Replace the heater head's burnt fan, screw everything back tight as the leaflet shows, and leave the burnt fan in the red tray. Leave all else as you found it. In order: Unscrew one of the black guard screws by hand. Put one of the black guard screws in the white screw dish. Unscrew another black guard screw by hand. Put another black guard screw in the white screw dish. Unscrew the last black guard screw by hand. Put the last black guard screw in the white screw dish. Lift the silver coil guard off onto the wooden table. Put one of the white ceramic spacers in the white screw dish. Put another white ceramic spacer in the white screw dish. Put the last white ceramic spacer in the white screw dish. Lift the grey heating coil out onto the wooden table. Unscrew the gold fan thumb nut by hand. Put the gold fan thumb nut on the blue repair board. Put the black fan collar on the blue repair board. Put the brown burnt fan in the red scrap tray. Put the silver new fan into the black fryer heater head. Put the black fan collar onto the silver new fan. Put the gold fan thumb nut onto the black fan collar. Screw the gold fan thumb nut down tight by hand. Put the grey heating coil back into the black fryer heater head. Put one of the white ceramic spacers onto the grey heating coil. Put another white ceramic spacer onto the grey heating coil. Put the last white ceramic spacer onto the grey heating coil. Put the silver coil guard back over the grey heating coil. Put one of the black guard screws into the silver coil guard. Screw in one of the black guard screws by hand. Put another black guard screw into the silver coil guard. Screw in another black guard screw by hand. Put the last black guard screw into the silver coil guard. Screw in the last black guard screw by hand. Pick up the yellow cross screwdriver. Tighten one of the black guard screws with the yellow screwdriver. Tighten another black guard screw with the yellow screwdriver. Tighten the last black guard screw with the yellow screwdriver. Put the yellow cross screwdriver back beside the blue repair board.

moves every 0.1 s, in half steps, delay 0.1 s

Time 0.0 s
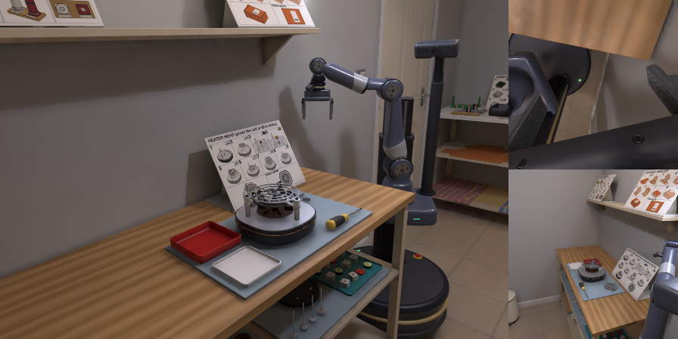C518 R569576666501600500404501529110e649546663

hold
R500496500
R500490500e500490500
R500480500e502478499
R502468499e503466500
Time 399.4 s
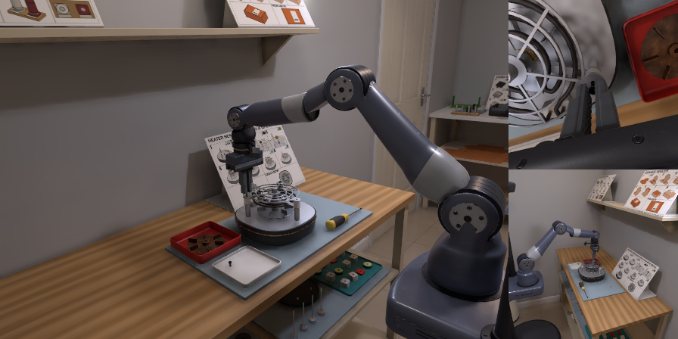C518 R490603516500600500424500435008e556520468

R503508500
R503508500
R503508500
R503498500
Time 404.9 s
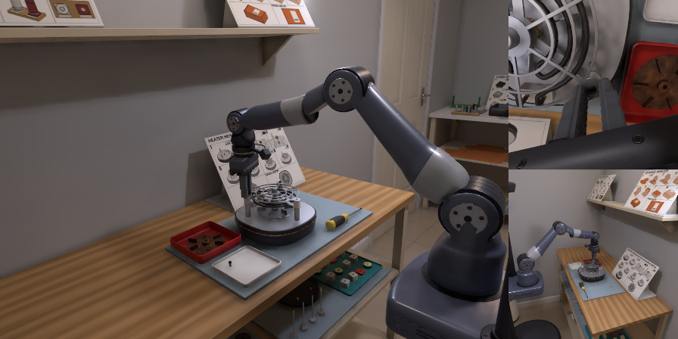C518 R490605516501600500460500408016e555521468

R503496500500446500500
R504494499500404500500
R503494498500386500500
R503498498500382500500
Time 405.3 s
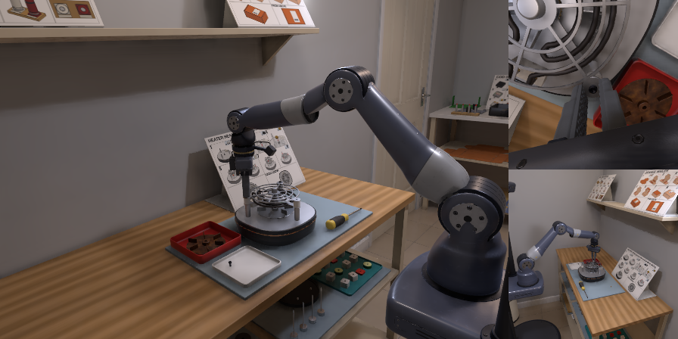C518 R490604516501600500509500400016e555521468

R503500500500380500500
R503498500500382500500
R504498499502382499500
R503498498502382499500
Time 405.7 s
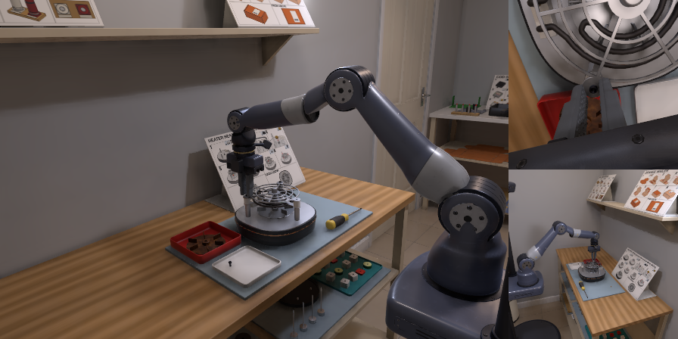C518 R490604516500600500584500446016e555520468

R502498499500382500500
R503500500500382500500
R503500500500384500500
R502498499502384499500
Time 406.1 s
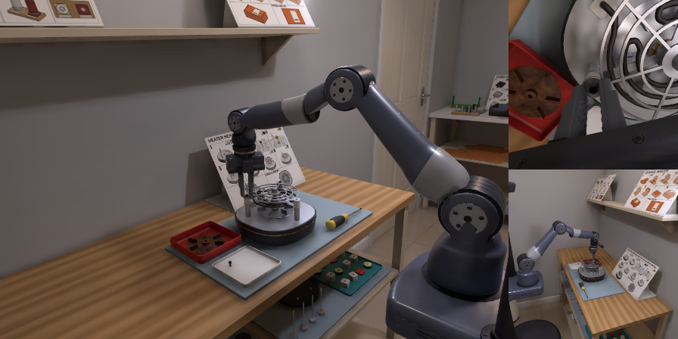C518 R490605516500600500595500532016e556520468

R503498498502382499500
R503498498500382500500
R503498500500384500500
R503498500502382499500
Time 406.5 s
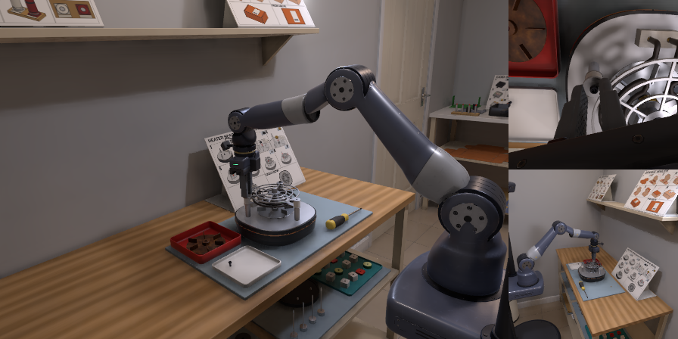C518 R490605516499600500534500594016e556520468

R502498499502382499500
R502498499502382499500
R504500499502384499500
R504500499500382500500
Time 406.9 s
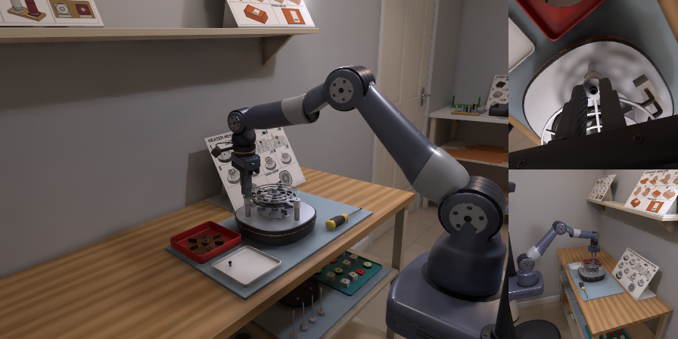C518 R490605516500600500448500585016e556520468

R502498499500382500500
R502498499502384499500
R502498499502382499500
R503498500500382500500
